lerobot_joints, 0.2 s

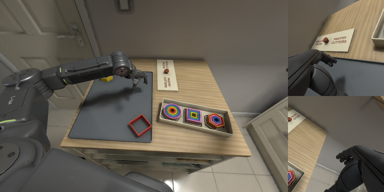R joints -6 124 23 118 -78 57 -136, 466 -294 321, 0 0 -100, 100 0 0, 81, tips 13 -10 103, 18 89 104, 3 90 105, -11 90 102, -24 88 86. L joints 69 56 -74 113 59 -64 35, 522 180 89, -4 3 -100, -91 41 5, 81, tips 13 8 104, 20 -87 105, 5 -87 105, -8 -34 55, -18 -33 50. Torso joints 704. Base. Head 18 51. Camera 126 24 529, 60 20 -77, 32 -95 0
{"right_j1.pos": -6.2, "right_j2.pos": 124.2, "right_j3.pos": 22.8, "right_j4.pos": 118.1, "right_j5.pos": -77.9, "right_j6.pos": 57.0, "right_j7.pos": -136.2, "right_grip.pos": 100, "right_thumb_x.pos": 12.5, "right_thumb_y.pos": -10.3, "right_thumb_z.pos": 103.3, "right_index_x.pos": 17.7, "right_index_y.pos": 89.0, "right_index_z.pos": 104.3, "right_middle_x.pos": 3.3, "right_middle_y.pos": 89.6, "right_middle_z.pos": 105.3, "right_ring_x.pos": -10.6, "right_ring_y.pos": 89.9, "right_ring_z.pos": 102.2, "right_little_x.pos": -23.7, "right_little_y.pos": 87.8, "right_little_z.pos": 85.8, "left_j1.pos": 69.1, "left_j2.pos": 56.1, "left_j3.pos": -74.2, "left_j4.pos": 113.3, "left_j5.pos": 59.4, "left_j6.pos": -64.2, "left_j7.pos": 34.9, "left_grip.pos": 100, "left_thumb_x.pos": 13.0, "left_thumb_y.pos": 7.9, "left_thumb_z.pos": 104.0, "left_index_x.pos": 19.6, "left_index_y.pos": -86.8, "left_index_z.pos": 105.1, "left_middle_x.pos": 5.1, "left_middle_y.pos": -86.8, "left_middle_z.pos": 105.3, "left_ring_x.pos": -8.4, "left_ring_y.pos": -33.9, "left_ring_z.pos": 55.4, "left_little_x.pos": -17.9, "left_little_y.pos": -33.2, "left_little_z.pos": 49.6, "t1.pos": 703.8, "forward.pos": 0.0, "left.pos": 0.0, "turn_left.pos": 0.0, "pan.pos": 18.4, "tilt.pos": 50.6}

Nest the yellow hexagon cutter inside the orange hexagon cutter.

{"right_j1.pos": -6.2, "right_j2.pos": 124.2, "right_j3.pos": 22.8, "right_j4.pos": 118.1, "right_j5.pos": -78.0, "right_j6.pos": 57.0, "right_j7.pos": -136.2, "right_grip.pos": 100, "right_thumb_x.pos": 12.5, "right_thumb_y.pos": -10.3, "right_thumb_z.pos": 103.3, "right_index_x.pos": 17.8, "right_index_y.pos": 89.0, "right_index_z.pos": 104.3, "right_middle_x.pos": 3.3, "right_middle_y.pos": 89.6, "right_middle_z.pos": 105.3, "right_ring_x.pos": -10.6, "right_ring_y.pos": 89.9, "right_ring_z.pos": 102.2, "right_little_x.pos": -23.7, "right_little_y.pos": 87.8, "right_little_z.pos": 85.8, "left_j1.pos": 67.9, "left_j2.pos": 61.9, "left_j3.pos": -72.3, "left_j4.pos": 108.2, "left_j5.pos": 61.5, "left_j6.pos": -61.1, "left_j7.pos": 32.3, "left_grip.pos": 100, "left_thumb_x.pos": 12.9, "left_thumb_y.pos": 8.1, "left_thumb_z.pos": 103.9, "left_index_x.pos": 19.9, "left_index_y.pos": -87.1, "left_index_z.pos": 104.7, "left_middle_x.pos": 5.5, "left_middle_y.pos": -87.0, "left_middle_z.pos": 105.7, "left_ring_x.pos": -8.6, "left_ring_y.pos": -33.9, "left_ring_z.pos": 55.7, "left_little_x.pos": -17.6, "left_little_y.pos": -33.3, "left_little_z.pos": 49.6, "t1.pos": 703.8, "forward.pos": -0.1, "left.pos": -0.1, "turn_left.pos": 0.0, "pan.pos": 18.4, "tilt.pos": 50.6}
